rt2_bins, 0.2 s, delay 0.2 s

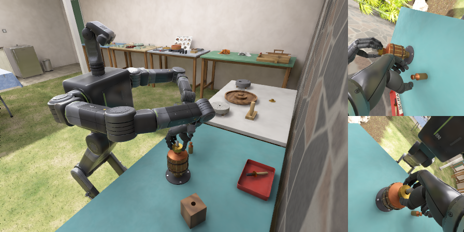R 437 -50 174, 0 0 -100, -100 -7 0, 37, tips 13 21 124, 22 72 125, 4 75 125, -12 68 122, -27 71 109. L 417 138 101, 45 -10 -89, 21 98 0, 40, tips 15 -19 124, 21 -74 125, 4 -75 125, -13 -75 122, -28 -77 109. Base. Camera 709 -621 688, -39 78 -49, 90 43 -2

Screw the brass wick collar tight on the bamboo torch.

0 128 128 128 128 128 128 196 130 132 126 128 127 127 128 127 127 128 128 128 128 128 128 128 128 128 128 128 128 147 128 128 128 128 128 128 128 128 128 128 128 128 128 128 128 128 128 128
